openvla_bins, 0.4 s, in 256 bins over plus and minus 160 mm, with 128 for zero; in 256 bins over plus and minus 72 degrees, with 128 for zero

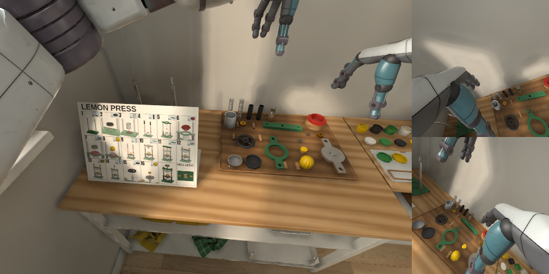R 405 -110 501, 0 70 71, -13 -71 70, 119, tips 21 -14 152, 30 130 154, 6 130 155. L 178 -273 516, 0 70 71, 13 71 -70, 119, tips 22 14 152, 30 -130 154, 6 -130 154. Base. Head -7 45. Camera 631, 0 -70 -71

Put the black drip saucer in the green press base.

128 128 128 128 128 128 255 128 128 128 128 128 128 128 128 128 128 128 128 128 128 128 255 128 128 128 128 128 128 128 128 128 142 89 143 128 128
